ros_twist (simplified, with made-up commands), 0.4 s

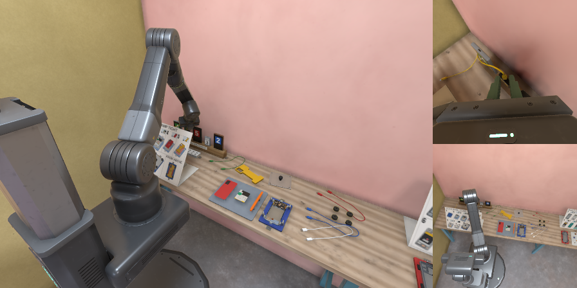R 647 280 120, 41 50 -77, 77 -64 0, 18. Base. Camera -228 -478 711, 72 45 -52, 54 -84 2

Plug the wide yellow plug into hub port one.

twist: {linear: {x: -0.028, y: -0.034, z: 0.043}, angular: {x: 0.00, y: 0.00, z: 0.00}}
gripper: {position: 0.018}
cmd_vel: {linear: {x: 0.000, y: 0.000}, angular: {z: 0.000}}
